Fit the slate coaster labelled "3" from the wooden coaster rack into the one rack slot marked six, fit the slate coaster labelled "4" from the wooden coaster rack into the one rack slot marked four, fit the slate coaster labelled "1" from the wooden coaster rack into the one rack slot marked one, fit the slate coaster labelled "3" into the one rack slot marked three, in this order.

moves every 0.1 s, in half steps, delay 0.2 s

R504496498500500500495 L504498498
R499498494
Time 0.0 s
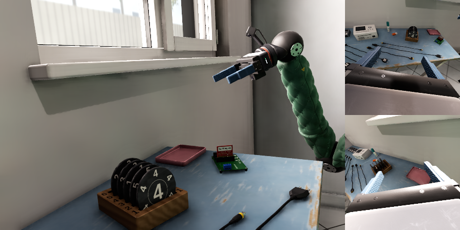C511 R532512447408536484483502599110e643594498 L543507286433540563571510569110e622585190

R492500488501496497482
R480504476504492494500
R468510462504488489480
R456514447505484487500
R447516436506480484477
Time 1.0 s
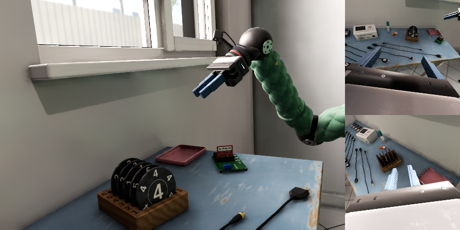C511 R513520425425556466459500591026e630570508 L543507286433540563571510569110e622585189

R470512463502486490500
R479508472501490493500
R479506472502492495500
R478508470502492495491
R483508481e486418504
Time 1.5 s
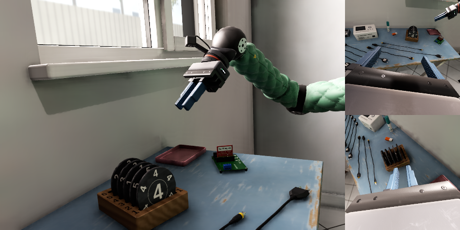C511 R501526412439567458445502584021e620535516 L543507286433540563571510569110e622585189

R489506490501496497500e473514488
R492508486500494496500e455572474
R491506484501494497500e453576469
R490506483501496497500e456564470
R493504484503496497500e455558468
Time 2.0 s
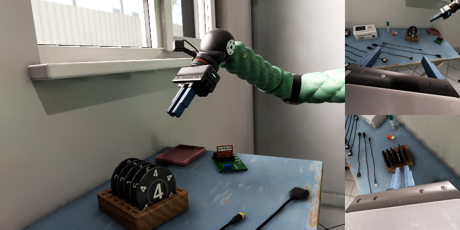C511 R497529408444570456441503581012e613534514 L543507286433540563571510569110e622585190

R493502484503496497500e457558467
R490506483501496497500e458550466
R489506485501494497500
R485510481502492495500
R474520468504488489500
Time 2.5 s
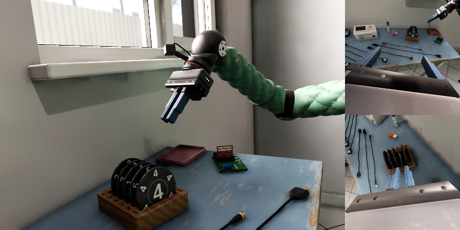C511 R494531403448572455438504579012e605543508 L543507286433540563571510569110e622585189

R469528459504488489500
R474528468504492494500 L501498497
R486526478501496497500
R491524484
R492526488 L504496500
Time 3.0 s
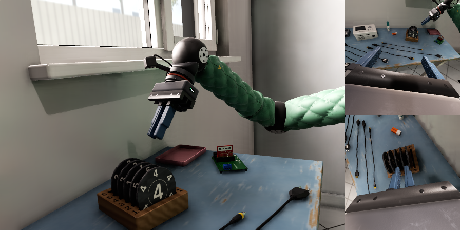C511 R487538396457577453432507573012e593552498 L543507286434540563571510569110e622585189

R495522489
R497512493
hold
R502498499
L504496498
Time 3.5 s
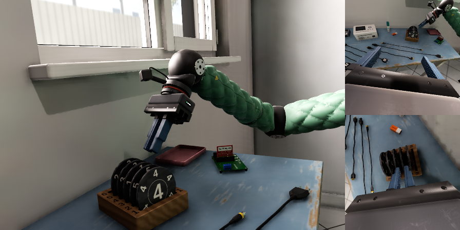C511 R484544393458577453432507573012e592556495 L543507286433540563571510569110e622585189

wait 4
R504494498
R505492498
hold
hold
R500496500
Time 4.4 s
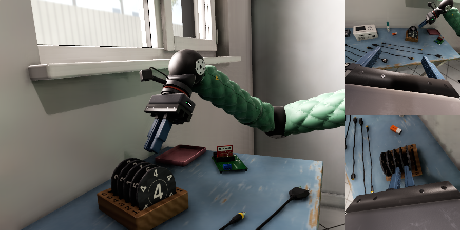C511 R485544393458577453432507573012e592556495 L543507286433540563571510569110e622585189

R500498500502500499500
hold
R502498499
hold
hold
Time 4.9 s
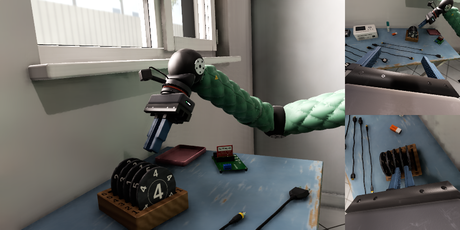C511 R484544393458578453432507573012e591556495 L543507286433540563571510569110e622585189

R500502496
R497510493
R491520489499500503500
R489524485
R487526482501500502500
R489522481503500503500
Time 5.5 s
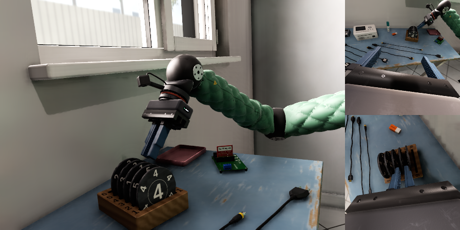C511 R483548391457577453432506573012e591558494 L543507286433540563571510569110e622585189

R493518484503500503500
R495510489503500503500
R499504494
hold
R502496499
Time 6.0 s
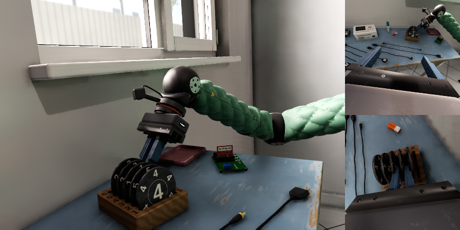C511 R480554387456578455431503573012e589561491 L543507286433540563571510569110e622585189

R502496499500500500488
R502496499
hold
hold
hold
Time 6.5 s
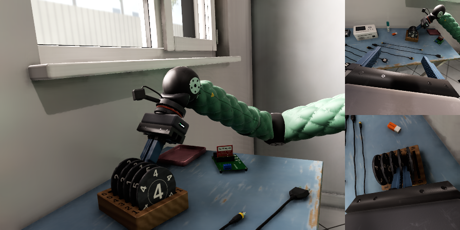C511 R480554387456578455431504573005e589561491 L543507286433540563571510569110e622585189

hold
R502486499
R502474499
R503456501
R503440501
R500420500499500503500
R499410503
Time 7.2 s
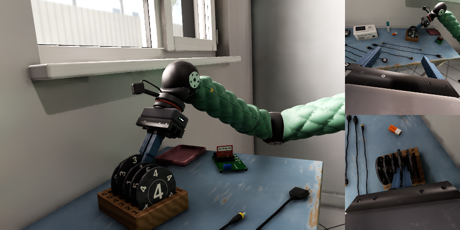C511 R480548387456578455431503573005e586559490 L543507286433540563571510569110e622585189

R495410509
R485420516497500499500
R470452531e476496480
R462496543495500498500
R471536533
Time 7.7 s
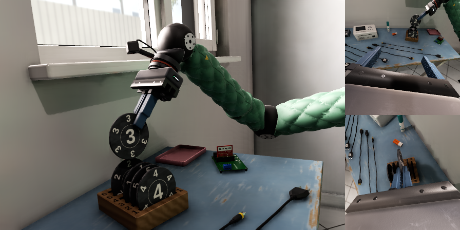C511 R477527390456577454431504573005e579553487 L543507286433540563571510569110e622585189

R489564514
R502566499
R506556495
R507538497
R504522498
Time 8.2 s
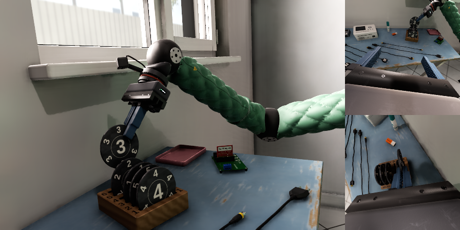C511 R471540396457576452431506573005e585557489 L543507286433540563571510569110e622585189

R502508499
hold
R504496498
hold
hold
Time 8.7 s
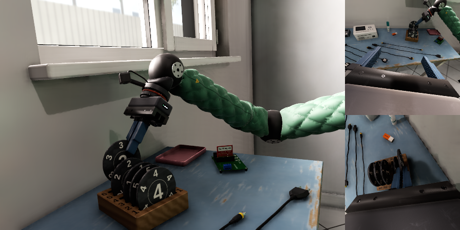C511 R472545396457576452431506573005e586559490 L543507286433540563571510569110e622585189

hold
R502498499
R502502499502502499500
R503504497
R503506497
R504508498
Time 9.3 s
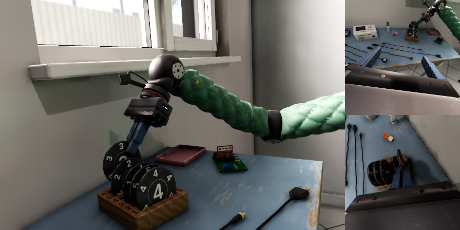C511 R472546396457577453432506573005e586559490 L543507286433540563571510569110e622585189

R503506501
R502506499
R504508498
R504508498
R504506498
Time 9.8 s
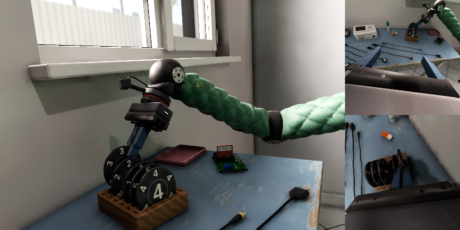C511 R472549395457577453432506573005e587560490 L543507286433540563571510569110e622585189

R504506498
R502508499
R502506499
R502506499
R504508498500500500500
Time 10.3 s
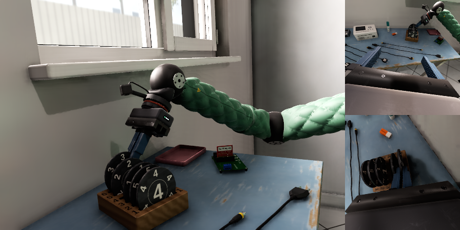C511 R472552395457577453432506573005e588560491 L543507286433540563571510569110e622585189

R504506498
hold
hold
R502498499500500500510
R502498499500500500508
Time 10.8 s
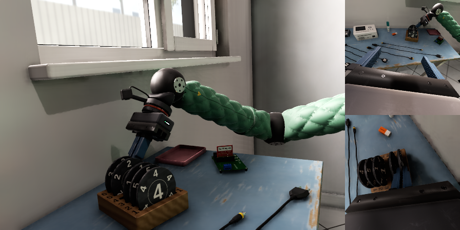C511 R472554395456577453432506573005e589561491 L543507286433540563571510569110e622585189

hold
hold
R505492502
R509484505
R515472513
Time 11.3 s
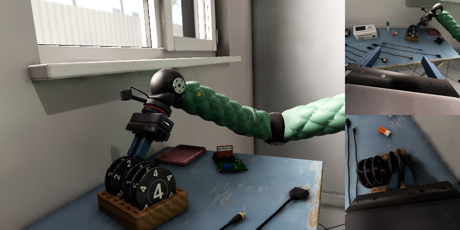C511 R472554395457577453432506573013e589561491 L543507286433540563571510569110e622585189

R523458522
R536456512
R551464486499500498500e504496505
R558476458501500497500e495508494
R564488438
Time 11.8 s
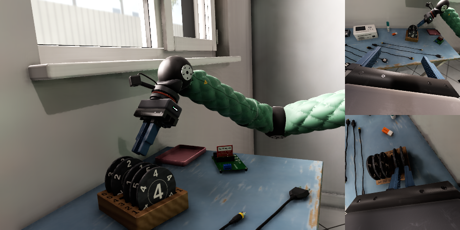C511 R480546397457577453432507573013e592556495 L543507286433540563571510569110e622585189

R563494434501498497500
R555494442501498497500
R539498456
R521504469 L504498498
R508508479
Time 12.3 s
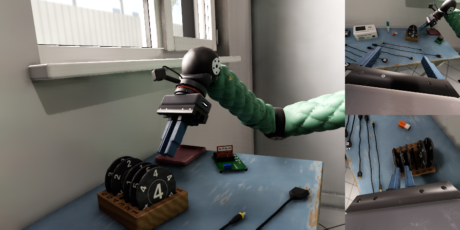C511 R494544383458578454432507573013e590558494 L543507286433540563571510569110e622585189

R501510487
R497506493
hold
hold
R504498498
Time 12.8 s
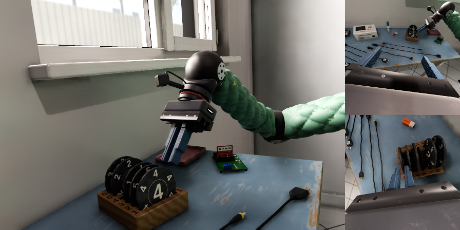C511 R494547379459578454432507573013e589560492 L543507286433540563571510569110e622585189

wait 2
R502496499
R499500498
R497506493
R492516488503500501500
R488524483503500503500
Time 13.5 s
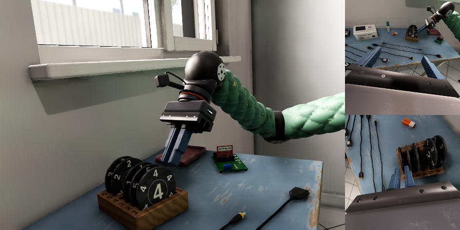C511 R494548379459578454432507573013e589560491 L543507286433540563571510569110e622585189

R489522481503500503500
R493516485503500503500
R496508491
R500502496501500502500
hold
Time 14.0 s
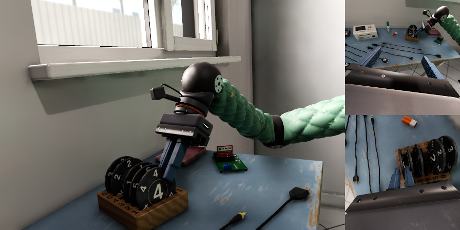C511 R491554375457579456432504573013e586564488 L543507286433540563571510569110e622585189

hold
R502496499500500500488
hold
hold
hold
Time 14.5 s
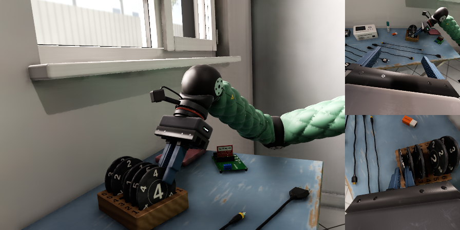C511 R491554375457579456432504573007e586564488 L543507286433540563571510569110e622585189

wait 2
R502486499
R502472499
R501450502
R501430502
R501414502499500503500
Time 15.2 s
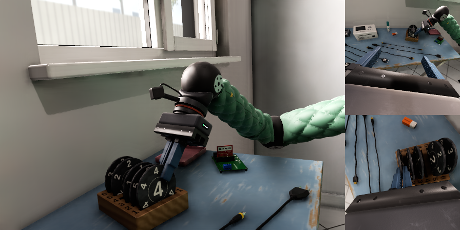C511 R491551375457579456432504573005e584562487 L543507286433540563571510569110e622585189

R499406503
R489412514498500501500
R476428529497500499500
R459458545497500499500
R450494553497500499500e499504498
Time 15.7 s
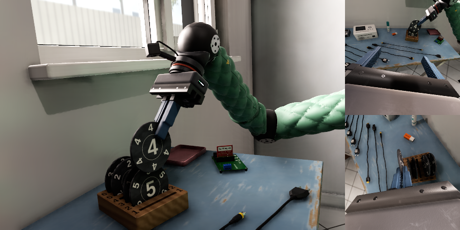C511 R489530377456578455432504573005e578556484 L543507286433540563571510569110e622585189

R463534541497500499500e512520503
R483562521e524528509
R498570505
R504564498
R505546498
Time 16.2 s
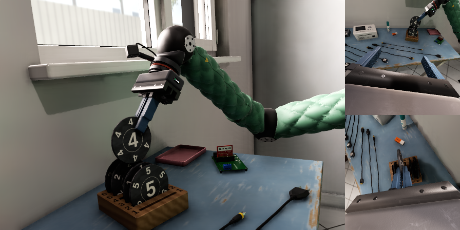C511 R479533388458578453431506572005e581556486 L543507286433540563571510569110e622585189

R505526498
R504510498
hold
hold
hold
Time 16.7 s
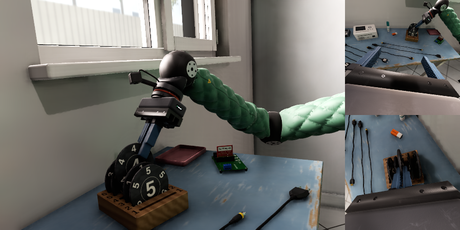C511 R479545387458578453432506573005e585560489 L543507286433540563571510569110e622585189

R502498499498500501500
R502502499
R502506499
R504506498
R504508498
R504508498
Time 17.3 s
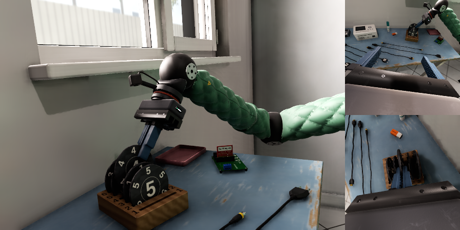C511 R479546387457577453432507573005e586560489 L543507286433540563571510569110e622585189

R502508499
R502506499
R504506498
R504506498
R502506499
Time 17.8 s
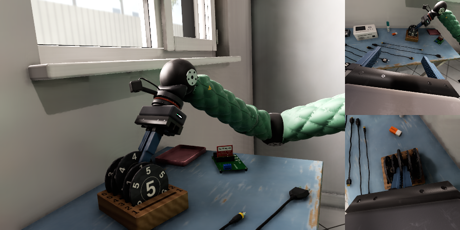C511 R479550387457577453432507573005e587561489 L543507286433540563571510569110e622585189

R502508499
R504508498
R504506500
R503506501
R502504499
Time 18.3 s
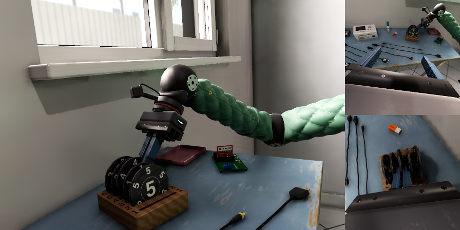C511 R479553387457577453432507573005e588562490 L543507286433540563571510569110e622585189

hold
hold
R502498499500502500510
R502498499500502500508
R502498499500500500500
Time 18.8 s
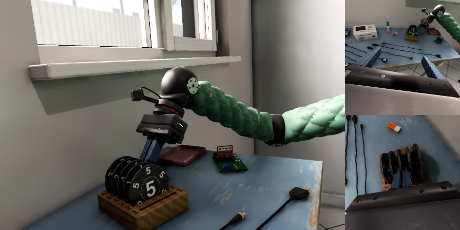C511 R480554387457577453432507573005e589562490 L543507286433540563571510569110e622585189

hold
R504492500
R508486503
R514474511
R521462521
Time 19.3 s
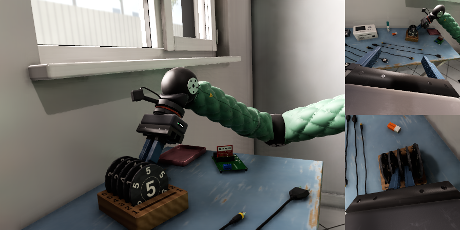C511 R480554388457577453432507573013e589562490 L543507286433540563571510569110e622585189

R530458517
R537462503
R531476491501500497500
R517494484
R503506483
